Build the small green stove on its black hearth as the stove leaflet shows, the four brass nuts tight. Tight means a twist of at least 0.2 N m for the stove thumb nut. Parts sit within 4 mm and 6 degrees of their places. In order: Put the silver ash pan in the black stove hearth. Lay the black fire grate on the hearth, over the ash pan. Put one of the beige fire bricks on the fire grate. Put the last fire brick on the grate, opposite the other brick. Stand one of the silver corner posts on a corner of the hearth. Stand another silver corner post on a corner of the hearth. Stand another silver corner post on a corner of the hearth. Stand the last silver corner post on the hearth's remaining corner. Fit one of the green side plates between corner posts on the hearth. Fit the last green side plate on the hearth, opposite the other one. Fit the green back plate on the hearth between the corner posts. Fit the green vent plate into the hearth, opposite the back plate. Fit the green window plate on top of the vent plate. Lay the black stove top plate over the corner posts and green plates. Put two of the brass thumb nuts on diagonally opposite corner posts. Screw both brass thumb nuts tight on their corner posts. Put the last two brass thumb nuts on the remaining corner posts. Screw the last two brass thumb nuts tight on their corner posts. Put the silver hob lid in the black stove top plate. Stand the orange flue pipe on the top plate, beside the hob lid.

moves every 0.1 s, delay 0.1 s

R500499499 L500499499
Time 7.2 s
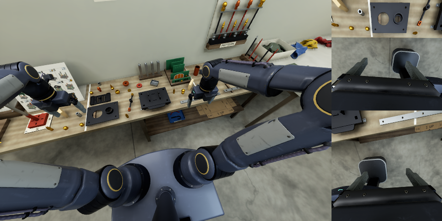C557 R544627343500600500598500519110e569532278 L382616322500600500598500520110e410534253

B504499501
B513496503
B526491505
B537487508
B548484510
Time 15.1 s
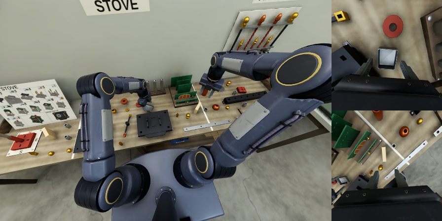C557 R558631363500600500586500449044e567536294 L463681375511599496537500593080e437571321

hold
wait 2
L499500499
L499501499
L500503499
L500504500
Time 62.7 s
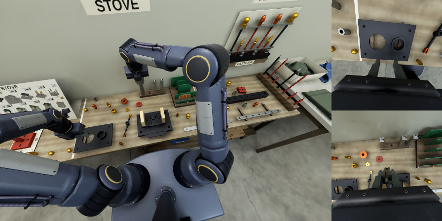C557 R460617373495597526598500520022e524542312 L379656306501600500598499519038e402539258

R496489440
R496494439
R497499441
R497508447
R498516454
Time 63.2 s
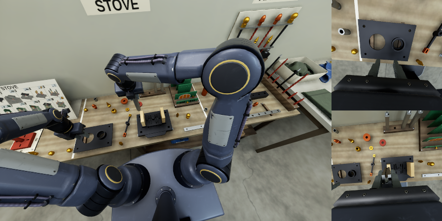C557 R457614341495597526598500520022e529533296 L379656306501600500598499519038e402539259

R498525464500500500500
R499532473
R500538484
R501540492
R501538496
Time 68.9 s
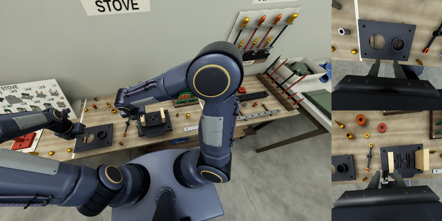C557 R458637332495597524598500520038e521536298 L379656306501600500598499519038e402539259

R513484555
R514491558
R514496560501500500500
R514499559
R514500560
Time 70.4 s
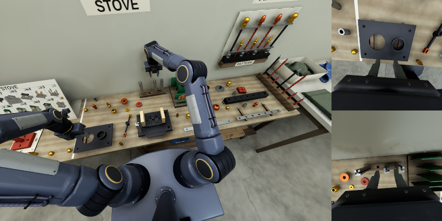C557 R477640417495597524598500520041e521569337 L379656306501600500598499519038e402539258

R501506499
hold
R501499500
hold
hold
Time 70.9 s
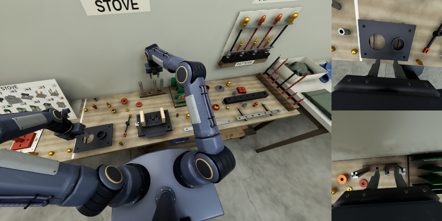C557 R477643418495597525598500520041e521571338 L379656306501600500598499519038e402539258

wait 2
R499505499
R498511499501501501500
R499518499
R501522499
R501525499
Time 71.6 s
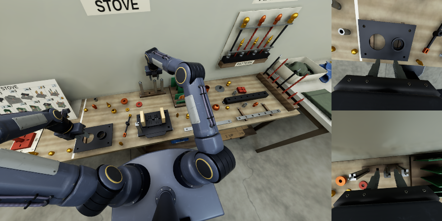C557 R476651418495597526598500519041e520573339 L379656306501600500598499519038e402539258

R501523499
R501518498
R501511499
R501504499
hold
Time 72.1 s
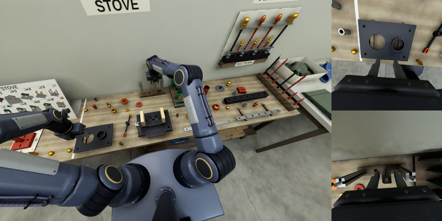C557 R476659417495597526598500519041e520576340 L379657306501600500598499519038e402539258

hold
R501499500500500500460
hold
hold
hold
hold
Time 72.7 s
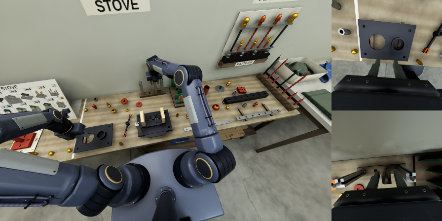C557 R476659417495597526598500519041e520577340 L379657306501600500598499519038e402539258

hold
hold
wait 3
R501491499
R501482498
R501467498500499501500
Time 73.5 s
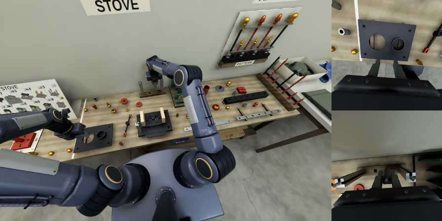C557 R476659417495597525598500519022e520576340 L379657306501600500598499519038e402539258

R501456495500497500500e508484494
R503451490500495500500
R506454484500492500500
R508458476500488500500
R509462468500484500500
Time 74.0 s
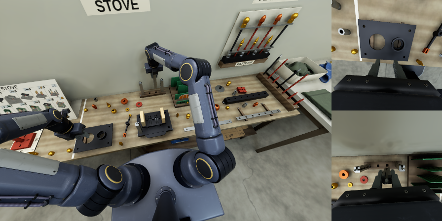C557 R477636412493597525596500529022e527562333 L379657305501600500598499519038e402539258

R512465459500479501500
R515470452500476500500
R516475446500473500500
R516480443500471500500
R517484442500470500500
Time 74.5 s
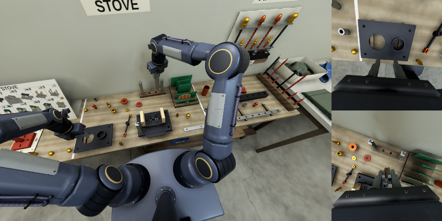C557 R483621391484596521578500562022e543547321 L379657306501600500598499519038e402539259

R518486441500470500500
R518488440500469500500
R518490440500469500500
R517495442499470499500
R517500443499471499500
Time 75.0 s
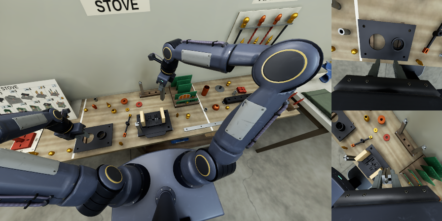C557 R492614359475596509533499595022e561537301 L379657306501600500598499519038e401539259

R515509450500475500500
R514517456500478500500
R511526466499483500500
R508532476499487500500
R505537485500492500500
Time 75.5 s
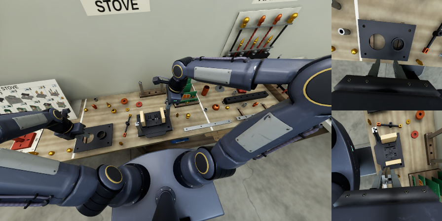C557 R499623333474596497487500599022e568534289 L379656306501600500598499519038e401539259

R503539491500496500500
R502537496
R501532499
R501523499
R500513498
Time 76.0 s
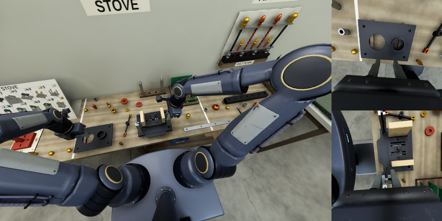C557 R500642330474596495481500598022e566537298 L379657306501600500598499519038e401539259

R500505499
hold
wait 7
R501499500
hold
hold
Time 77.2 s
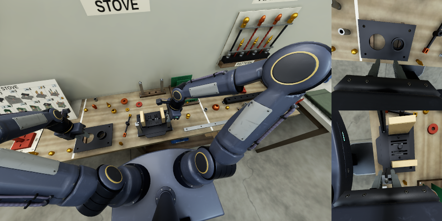C557 R500646330474597495481500598022e565538301 L379657306501600500598499519038e401539259

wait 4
R501500499
R501502498500500499500
R502503498
R502503499
R501504499
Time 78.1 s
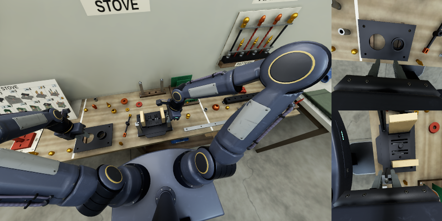C557 R500648330475597495481500598022e565538302 L379657306501600500598499519038e401539259

R501504499
R501503499
R501503499
R500504499
R501504499
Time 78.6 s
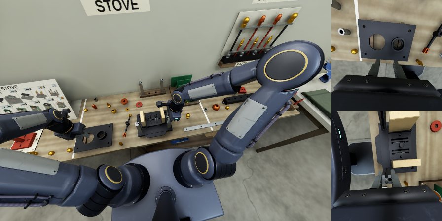C557 R501651330475597495481500598022e564539304 L379657306501600500598499519038e401539259

R501503499
R501503499
R500503499
R500502499
R501501499
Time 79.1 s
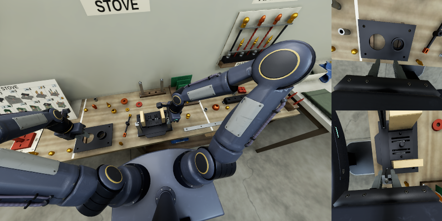C557 R500653330475597495481500598022e563540307 L379657306501600500598499519038e401539259

hold
hold
hold
R501501499500500499516
hold
hold
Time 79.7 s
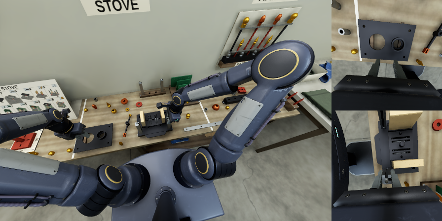C557 R500654330475597495481500598022e563540307 L379657306501600500598499519038e401539259

hold
hold
hold
hold
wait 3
R500491499 L505498506500500500503
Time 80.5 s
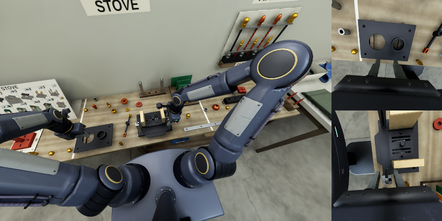C557 R501654330476597495481500598038e562540307 L379657306501600500598499519038e401539259

R503481500 L511496515501500501500
R513474502500503499500 L520493528502500501500
R525471505500507498500 L528491540503500500500
R539476508500511497500 L532490548504500501500
R551486510500514495500 L533490549504500501500
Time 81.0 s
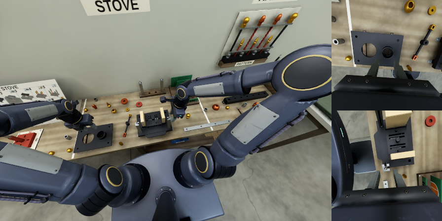C557 R511642332478598498490500600038e569535292 L390653323499600504598500519041e403540266

R559495512500517494500 L535490551504500500500
R563502512500518494500 L534489552504500500500
R564506512499518494500 L533489551504500501500
R565508512499519494500 L534489551504500501500
R563508513499518494500 L534490550504500501500
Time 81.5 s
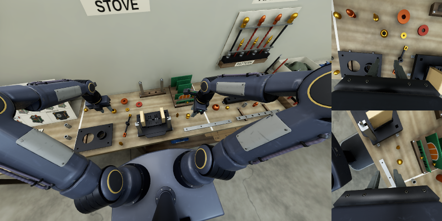C557 R544642339488599502524501597038e571534281 L408648351498599511598500520041e407543281

R563509512498518493500 L535490551504500501500
R559511511498517494500 L533490550504500500500
R556514510498516494500 L534489552504500500500
R544518508499512495500 L533489550504500501500
R532521506499509497500 L534489551504500501500
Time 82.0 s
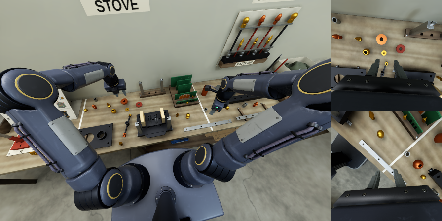C557 R572648344498600501550500587038e573535286 L425643377497599516598499520041e414549296

R517518503499505498500 L533490550504500501500
R507514500500502499500 L532490550505500500500
R501507499 L530491547505500500500
L527493542504500501500
L521501532
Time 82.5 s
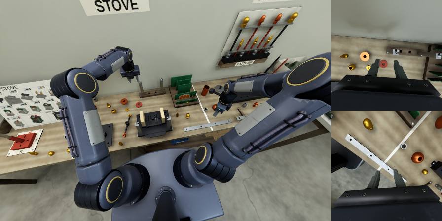C557 R579656345500600500556500583038e576539293 L443638403496597523598499520041e428561313

L515509522502500500500
L506512511
L501511503
hold
L499501498
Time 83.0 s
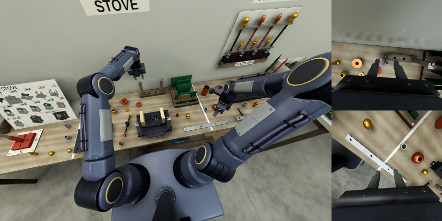C557 R579656345500600500555500583038e576539293 L448643412495597525598500520041e436572321

L499499499
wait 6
R499499499 L498499498
hold
hold
R499499499
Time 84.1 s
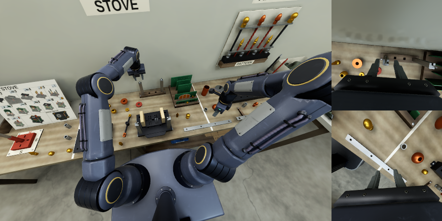C557 R579656345500600500555500583038e576539293 L448643412496597525598499520041e435572321

hold
L499501498
L498506498
L498511498501500501500
L499518498
L499523498
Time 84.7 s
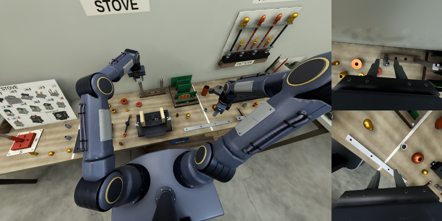C557 R579656345500600500555500583038e576539293 L448648411495596526598500520041e435573322

L499525499
L499523499
L499518499
L499511499
L500505499
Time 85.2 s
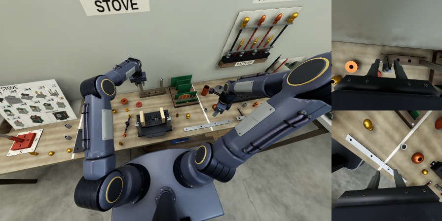C557 R579656345500600500555500583038e576539293 L447659411495596526598500520041e435576323

hold
hold
L499498499500500500460
hold
L500499499
hold
